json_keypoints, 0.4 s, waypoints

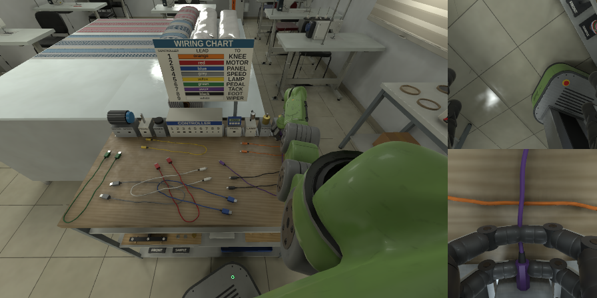R 502 -626 27, -2 2 -100, 51 86 1, 0, tips 18 -6 130, 18 4 130, -18 11 129, -18 -11 129. L 298 500 26, 0 0 -100, 38 -93 0, 126, tips 18 74 147, 18 -74 147, -18 -74 147, -18 74 147. Base. Head -30 50. Camera 96 -37 700, 56 -32 -76, -50 -87 0
{"right": {"points": [504.3, -628.2, 146.4, 496.5, -634.5, 26.5, 506.6, -617.3, 26.6], "thumb": [18.5, -6.2, 129.6], "index": [18.4, 3.7, 129.7], "middle": [-18.4, 10.7, 128.7], "ring": [-18.4, -11.4, 129.0]}, "left": {"points": [297.8, 500.0, 145.9, 325.3, 432.4, 25.9, 270.0, 567.7, 26.0], "thumb": [18.4, 74.0, 146.6], "index": [18.4, -74.1, 146.5], "middle": [-18.4, -74.1, 146.5], "ring": [-18.4, 74.1, 146.5]}, "base": [0.0, 0.0, 0.000], "head": [-0.524, 0.868]}

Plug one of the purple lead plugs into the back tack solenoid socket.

{"right": {"points": [513.4, -632.0, 150.5, 505.9, -639.2, 30.5, 516.1, -621.8, 30.5], "thumb": [18.4, 9.1, 118.2], "index": [18.4, -19.4, 111.2], "middle": [-18.4, -12.2, 113.3], "ring": [-18.4, 12.5, 113.8]}, "left": {"points": [297.8, 499.9, 145.9, 325.0, 432.5, 25.7, 269.8, 567.7, 26.1]}, "base": [-0.1, 0.1, 0.000]}
